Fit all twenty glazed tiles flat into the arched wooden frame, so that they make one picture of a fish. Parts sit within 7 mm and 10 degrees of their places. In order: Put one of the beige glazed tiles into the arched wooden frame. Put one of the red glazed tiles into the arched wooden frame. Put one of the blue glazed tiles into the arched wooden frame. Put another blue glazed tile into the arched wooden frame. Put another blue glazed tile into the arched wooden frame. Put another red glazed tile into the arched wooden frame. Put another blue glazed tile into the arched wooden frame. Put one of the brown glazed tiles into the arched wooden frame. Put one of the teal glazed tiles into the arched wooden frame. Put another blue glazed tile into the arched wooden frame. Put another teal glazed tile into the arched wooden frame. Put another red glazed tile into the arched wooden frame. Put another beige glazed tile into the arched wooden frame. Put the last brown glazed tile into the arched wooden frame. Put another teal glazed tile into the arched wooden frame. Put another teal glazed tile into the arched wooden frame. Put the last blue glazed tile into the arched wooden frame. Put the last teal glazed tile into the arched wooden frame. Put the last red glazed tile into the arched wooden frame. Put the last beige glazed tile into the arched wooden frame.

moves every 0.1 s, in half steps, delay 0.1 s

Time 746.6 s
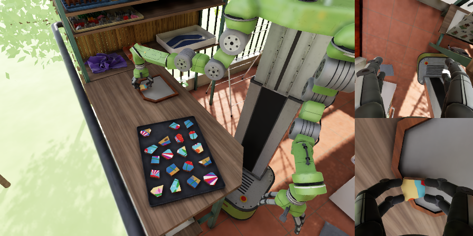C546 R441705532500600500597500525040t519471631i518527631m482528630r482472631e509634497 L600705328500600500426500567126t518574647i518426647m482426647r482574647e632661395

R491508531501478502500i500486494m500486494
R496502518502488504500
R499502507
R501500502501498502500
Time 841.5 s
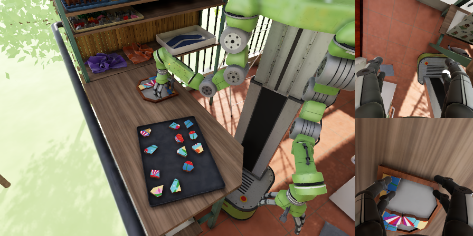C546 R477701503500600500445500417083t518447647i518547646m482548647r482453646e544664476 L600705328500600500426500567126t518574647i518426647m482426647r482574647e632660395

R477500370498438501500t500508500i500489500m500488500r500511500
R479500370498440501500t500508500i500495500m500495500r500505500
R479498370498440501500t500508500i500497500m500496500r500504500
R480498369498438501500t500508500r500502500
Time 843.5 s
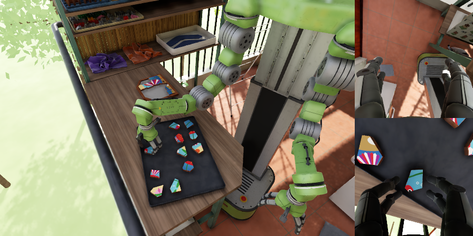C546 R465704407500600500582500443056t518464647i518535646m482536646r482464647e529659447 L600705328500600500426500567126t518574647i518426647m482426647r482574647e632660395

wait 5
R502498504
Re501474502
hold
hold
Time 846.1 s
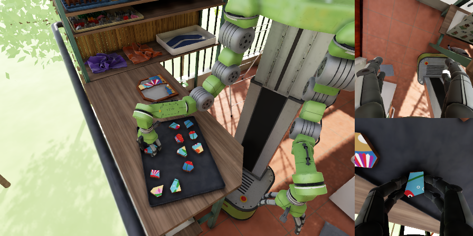C546 R465710407500600500581500441034t518480647i518530647m482531646r482469647e530661448 L600705328500600500426500567126t518574647i518426647m482426647r482574647e632660395

Rt500505500
Rt500502499i500496499m500496500r500504499
Rt500506497i500487497m500488498r500512497
Rt500511495i500479494m500480495r500519495
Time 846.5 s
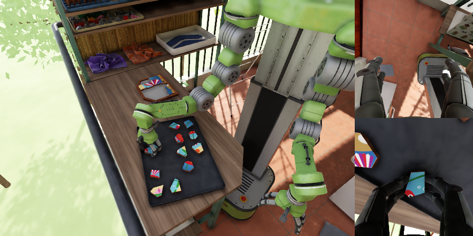C546 R465710407500600500581500441031t518483647i518529647m482531647r482471647e530661448 L600705328500600500426500567126t518574647i518426647m482426647r482574647e632660395

Rt500513495i500479494m500479494r500520494
Rt500509497i500487497m500487497r500513497
hold
hold
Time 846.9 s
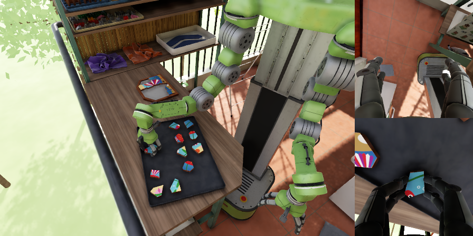C546 R465710407500600500581500441028t518483646i518527646m482529646r482472646e530661448 L600705328500600500426500567126t518574647i518426647m482426647r482574647e632660395

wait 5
R501488502
R502478504
R502470508500504500500
R503470519500510500500
R504472543500524500500
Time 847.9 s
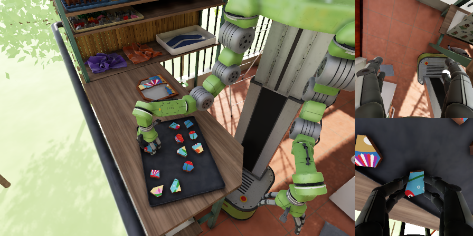C546 R465706408500600500580500440028t518483646i518527646m482529646r482472646e530660448 L600705328500600500426500567126t518574647i518426647m482426647r482574647e632660395

R505476572502538499500
R506486600502552499500i500486496m500486496r500514496
R506492618500562500500t500511496i500484496m500484496r500516496
R506498627500566500500t500512495i500482495m500482495r500518495
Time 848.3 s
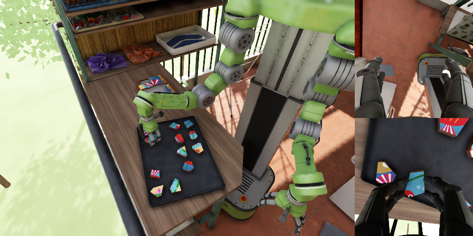C546 R466702424500600500559500419028t518483646i518527646m482529646r482472646e534662456 L600705328500600500426500567126t518574647i518426647m482426647r482574647e632660395

R504498628500568500500t500513495i500481494m500481494r500519494
R506500627501570497500e522498538 Le499502498
R506500627502570499500
R507500629502568499500
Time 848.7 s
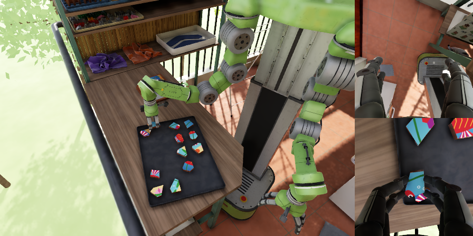C546 R466701447500600499521499402028t519483646i518527646m482528646r482473646e538663463 L600705328500600500426500567126t518574647i518426647m482426647r482574647e632661395

R507500629502568499500
R507498629502568499500
R506500627502568499500
R506500627502568499500
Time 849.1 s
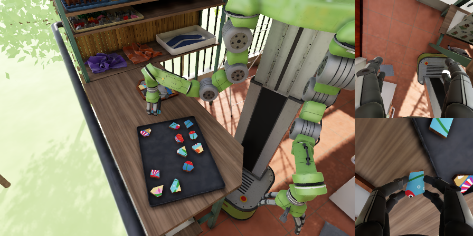C546 R467702476500600499467499406028t519483646i518527646m482525645r482475645e540664471 L600705328500600500426500567126t518574647i518426647m482426647r482574647e632661395

R507498624502566499500m500490497r500512497
R508500617503562501500t500513495i500480494m500488497r500513497
R505502607503558501500
R505504589503548501500i500479493
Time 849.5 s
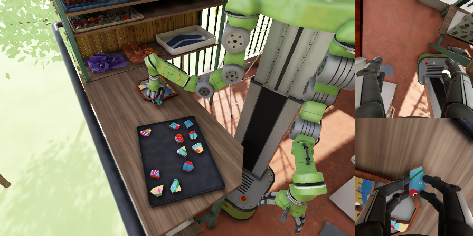C546 R468702498500600499433500426025t519486645i518527646m482520644r482482644e537664476 L600705328500600500426500567126t518574647i518426647m482426647r482574647e632661395

R504506574502538499500
R505508554502528499500
R505506536501520502500
R503506519501510502500
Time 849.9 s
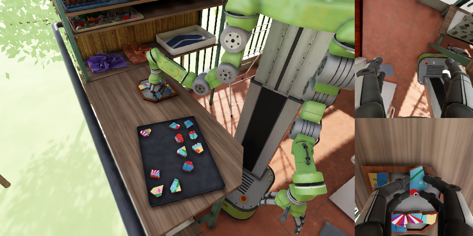C546 R468704514501600500413500450025t519486645i518528647m482520645r482483644e534664482 L600705328500600500426500567126t518574647i518426647m482426647r482574647e632661395

R502502508500504500500
R502500504502502499500
hold
hold
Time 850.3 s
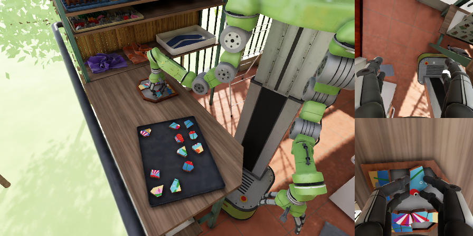C546 R468704516500600500412500453025t519486645i518528647m482520645r482483644e534664483 L600705328500600500426500567126t518574647i518426647m482426647r482574647e632661395

hold
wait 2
R504498498
hold
hold
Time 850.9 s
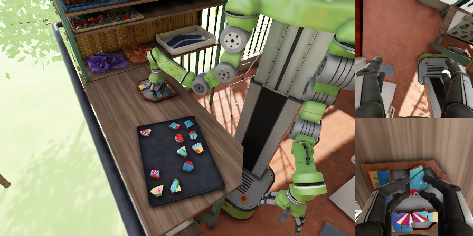C546 R468705516501600500411501454025t519486645i518528647m482520645r482483644e534664483 L600705328500600500426500567126t518574647i518426647m482426647r482574647e632661395

hold
R502492499498500501500
R502482499
R504476494499496503500
R503472483499492503500
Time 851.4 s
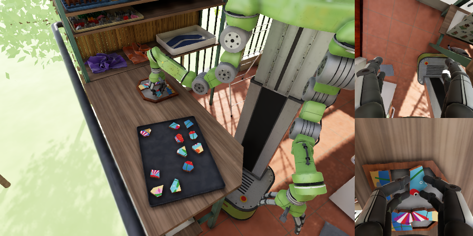C546 R468702515500600500412500453025t519486645i518528647m482520645r482483644e534663483 L600705328500600500426500567126t518574647i518426647m482426647r482574647e632661395

R501474457500480500500
R498478429500468500500
R497486401500454500500
R497492383500446500500
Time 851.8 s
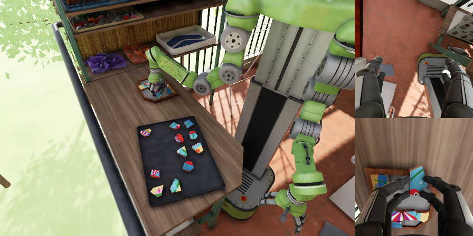C546 R468698502499600500424499435025t519486645i518528647m482520645r482483644e536662478 L600705328500600500426500567126t518574647i518426647m482426647r482574647e632661395

R497496374500442500500
R497498376500442500500
R496498377498442501500
R495498375497442499500
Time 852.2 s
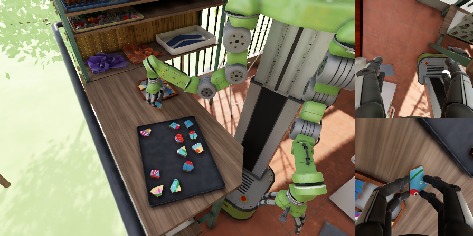C546 R467698477499600500456500410025t519486645i518528647m482520645r482483644e539662470 L600705328500600500426500567126t518574647i518426647m482426647r482574647e632661395

R495498375497442499500
R497498374498442501500
R497498374498442501500
R497498374498442501500
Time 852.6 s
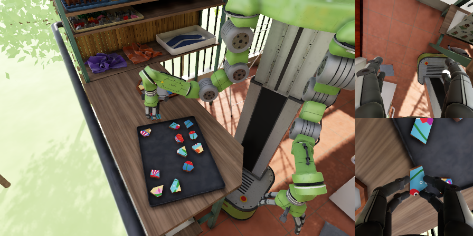C546 R466697451500600500496500400025t519486645i518528647m482520645r482484644e538661464 L600705328500600500426500567126t518574647i518426647m482426647r482574647e632661395

R496498377498444501500
R495498379498444501500
R496500386498446501500
R496502394498452501500
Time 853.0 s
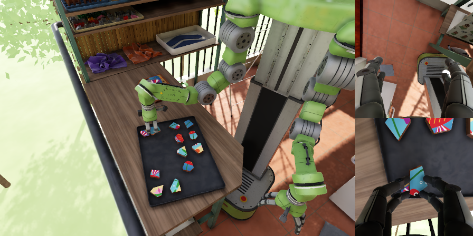C546 R465698426500600500535500406025t519486645i518528647m482520645r482484644e533659455 L600705328500600500426500567126t518574647i518426647m482426647r482574647e632661395

R498506411498460501500
R498510429498466501500
R497514450498476501500
R499512467498484501500
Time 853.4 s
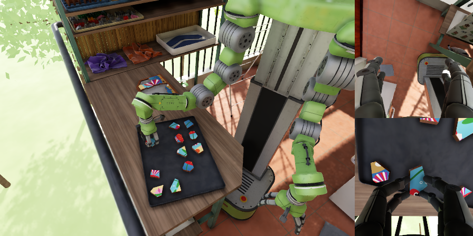C546 R465700411500600500555500417025t519486645i518528647m482520645r482484644e530658449 L600705328500600500426500567126t518574647i518426647m482426647r482574647e632661395

R500508482498492501500
R501506493498496501500
R500510500
R501514502
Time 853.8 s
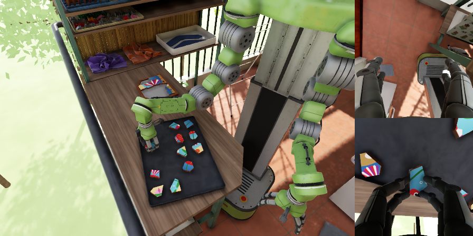C546 R465702407499600500560500420025t519486645i518528647m482520645r482484644e529659447 L600705328500600500426500567126t518574647i518426647m482426647r482574647e632661395

R501516502
R501514502
R503510501
Re503466501
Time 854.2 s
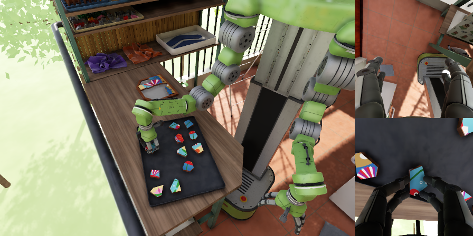C546 R465706407499600499560500420025t519486645i518528647m482520645r482484644e529660448 L600705328500600500426500567126t518574647i518426647m482426647r482574647e632661395

R501500502
R501500502t500509497i500483495m500491497r500507497
Rt500503499i500494499m500497499r500503499e501466502
Rt500499500i500501500m500501500r500499500
Rt500499500i500501500m500501500
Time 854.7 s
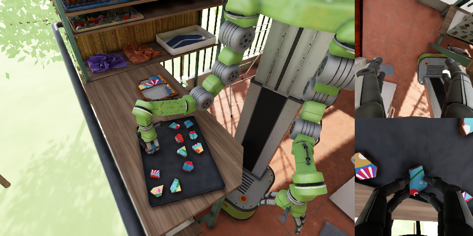C546 R465706407499600499560500420026t519486646i518528647m482520645r482483644e529660448 L600705328500600500426500567126t518574647i518426647m482426647r482574647e632661395

Rt500497500i500503500m500502500r500497500
Rt500487501i500508500m500510501r500490502
Rt499483501i500510500m500513501r500486502
Ri500507500m500510501
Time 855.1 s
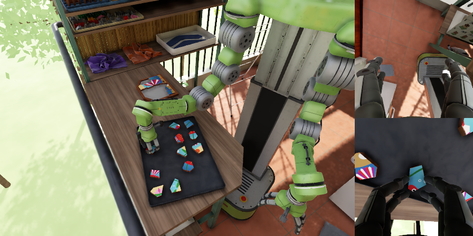C546 R465706407499600499560500420038t519478646i518532647m482525646r482478645e529660448 L600705328500600500426500567126t518574647i518426647m482426647r482574647e632661395

Ri500502500m500505501r500493501
Ri500498500
Ri500496499
Ri500496500r500499500
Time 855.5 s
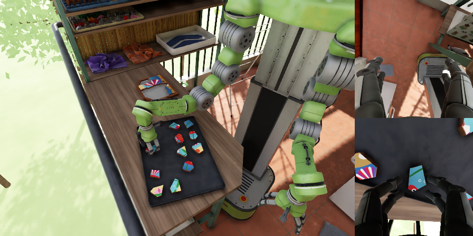C546 R465706407499600499560500420052t518468647i518536647m482533647r482469646e529660448 L600705328500600500426500567126t518574647i518426647m482426647r482574647e632661395

hold
Ri500499500
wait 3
Re501464502
R501498502
Re501464502
Re501464502
Re501464502
hold
R501494502e493510495 Le498512496
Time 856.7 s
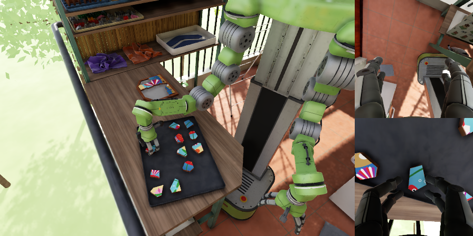C546 R465706408499600499560500420048t518468647i518533647m482533647r482468646e529660448 L600705328500600500426500567126t518574647i518426647m482426647r482574647e632661395

R501484502e493506495
R503482501500498500500e493500495
R502486499500494500500e496492496
R504498500500484500500t500496500i500503500m500503500r500496500e500494500 Le499502498
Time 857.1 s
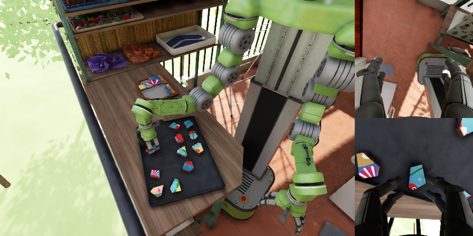C546 R465704408499600499560500420048t518468647i518533647m482533647r482468646e529661447 L600705328500600500426500567126t518574647i518426647m482426647r482574647e632662395

R504500500500472500500
R507502501500466500500r500497500
R505502502500468500500
R504502500500474500500
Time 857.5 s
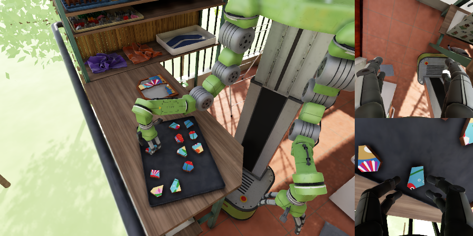C546 R466704407500600499575500434055t518464646i518535647m482535647r482465646e529660447 L600705328500600500426500567126t518574647i518426647m482426647r482574647e632662395

R503500501500484500500
R503500501
hold
hold
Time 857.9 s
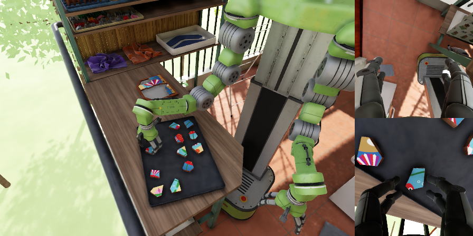C546 R466704407500600499581500441055t518464646i518535647m482535647r482465646e529660447 L600705328500600500426500567126t518574647i518426647m482426647r482574647e632662395

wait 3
R504506503500506500500
R506512504500510500500
R506520504500510500500
R504522500500508500500
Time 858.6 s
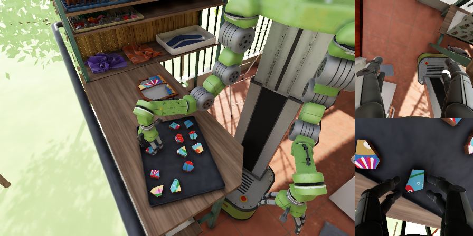C546 R467707408500600500578500437055t518464646i518535647m482535647r482465646e530661448 L600705328500600500426500567126t518574647i518426647m482426647r482574647e632662395

R503520501
R503512501t500503500i500497500m500497500r500503500
R501506502t500505500i500495500m500495500r500505500
Rm500495500
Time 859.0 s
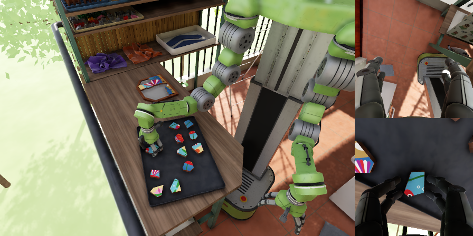C546 R467710408500600500577500436050t518467647i518533647m482533647r482467647e531662448 L600705328500600500426500567126t518574647i518426647m482426647r482574647e632662395

Rt500505500i500495500m500495500r500505500
R503498501t500505500i500495500m500495500r500505500
Rt500505500i500495500m500495500r500505500
Rt500505500i500499500m500499500r500499500
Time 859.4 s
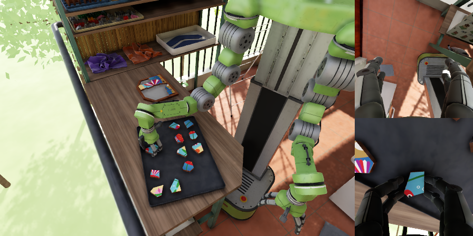C546 R467710407500600500577500436039t518473647i518528647m482529647r482470647e531662448 L600705328500600500426500567126t518574647i518426647m482426647r482574647e632662395

Rt500505500i500501500m500501500r500499500
Rt500505500
Rt500505500
Rt500505500
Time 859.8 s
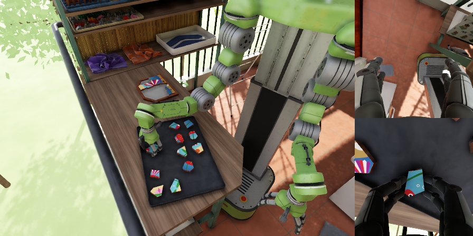C546 R467710408500600500577500436034t518479647i518529647m482529647r482470647e531662448 L600705328500600500426500567126t518574647i518426647m482426647r482574647e632662395

Rt500505500
Rt500502499i500496499m500496499r500504499
Rt500505498i500489498m500490498r500510498
Rt500506497i500486497m500487497r500512497
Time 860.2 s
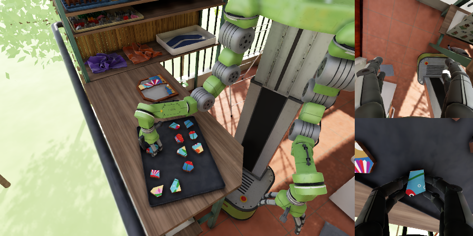C546 R467710407500600500577500436031t518481646i518528647m482526646r482473646e531662448 L600705328500600500426500567126t518574647i518426647m482426647r482574647e632662395

Rt500508497i500486496r500511497
Rt500509497i500485496r500511497
hold
Rr500510498
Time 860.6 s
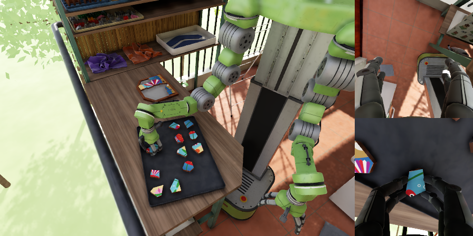C546 R467710408500600500577500436029t518482646i518528646m482523646r482475646e531662448 L600705328500600500426500567126t518574647i518426647m482426647r482574647e632662395

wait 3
R501496502
R501488502
R501480502
R502472508500504500500
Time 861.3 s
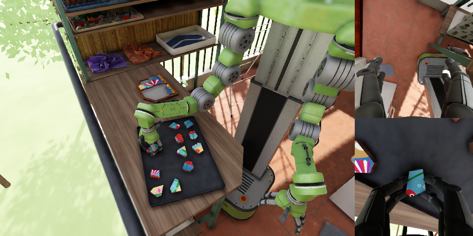C546 R467709408500600500576500436029t518482646i518528646m482523646r482475646e531662448 L600705328500600500426500567126t518574647i518426647m482426647r482574647e632662395

R503468519500508500500
R502470544500522500500
R503476572500538500500
R504486601502552499500t500509496i500484495r500511497
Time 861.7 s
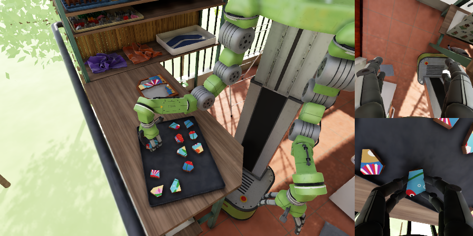C546 R467703412500600499572500430029t518482646i518528646m482523646r482475646e531661450 L600705328500600500426500567126t518574647i518426647m482426647r482574647e632662395

R503492617502560499500t500511496i500482495m500491497r500513496
R505498625502564499500t500512495i500480493m500488496r500515495
R504500628500566500500t500512495i500478493r500515495
R504500628500566500500
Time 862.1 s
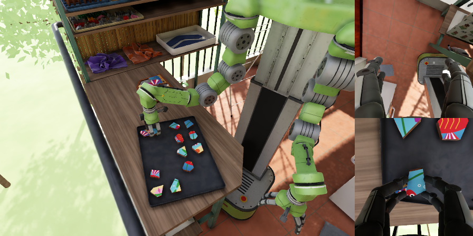C546 R467701437500600500534500406029t518483646i518528646m482522645r482476645e538664461 L600705328500600500426500567126t518574647i518426647m482426647r482574647e632662395

R504500628502566499500i500480494m500489497
R503500626502566499500
R504500628502566499500
R506500627502566499500
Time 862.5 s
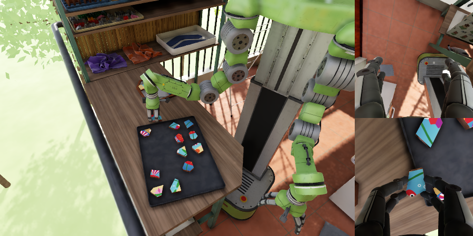C546 R467701463499600499487499401029t518483646i518528646m482522645r482476645e540665468 L600705328500600500426500567126t518574647i518426647m482426647r482574647e632662395

R506500627502566499500
R503498626502566499500
R504498623502564499500
R503500617503560501500
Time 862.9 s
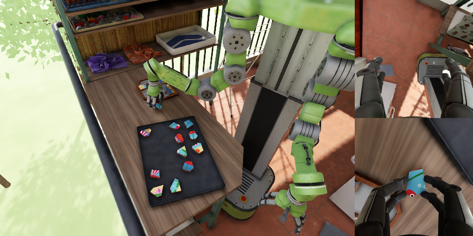C546 R468702488500600499444499417029t518483646i518528646m482522645r482476645e538665474 L600705328500600500426500567126t518574647i518426647m482426647r482574647e632662395

R505504607503554501500
R506504591502546499500
R504506574502538499500
R502508553501528502500
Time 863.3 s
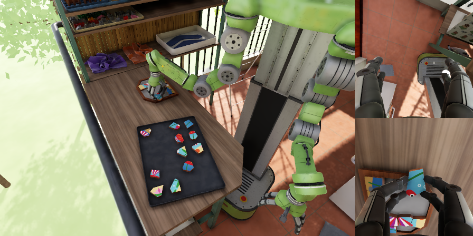C546 R468703509500600499418500443029t518483646i518528646m482522645r482476645e534665481 L600705328500600500426500567126t518574647i518426647m482426647r482574647e632662395

R502508535501518502500
R504504521503510501500t500510497i500482495m500493499r500512497
R503502510t500508497i500485496m500496499r500509498
R504500503500502500500
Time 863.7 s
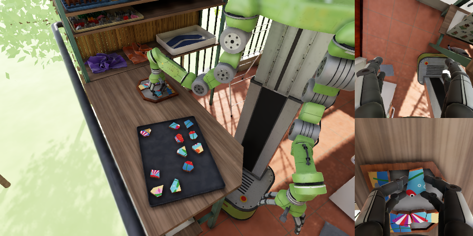C546 R468704516500600500412500453029t518483646i518528646m482522646r482476645e534666483 L600705328500600500426500567126t518574647i518426647m482426647r482574647e632662395

Ri500484496
R502498499
hold
hold
hold
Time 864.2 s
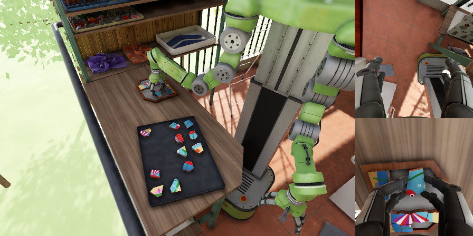C546 R468705516500600500412500453029t518482646i518528646m482523646r482476646e533666483 L600705328500600500426500567126t518574647i518426647m482426647r482574647e632662395

R503500501500506500500
R504500504500516500500
R505502506500522500500
R504502504501522502500
R504502503500516500500
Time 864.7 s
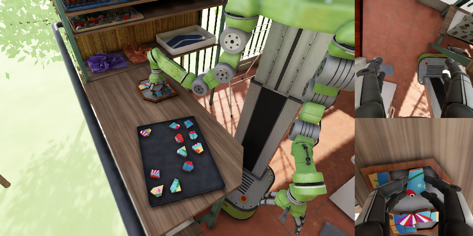C546 R469705517500600500407500463029t518482646i518528646m482523646r482476646e534667483 L600705328500600500426500567126t518574647i518426647m482426647r482574647e632662395

R503504501500508500500
R503506501
R503510501
R503510501
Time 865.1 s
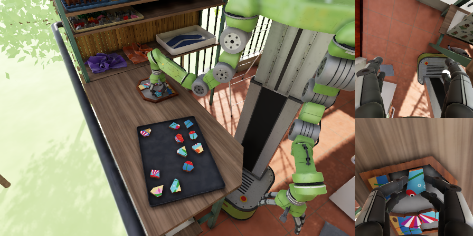C546 R469706517500600500405500468029t518482646i518528646m482523646r482476646e534667483 L600705328500600500426500567126t518574647i518426647m482426647r482574647e632662395

R502510499
R504508498
R504504498
hold
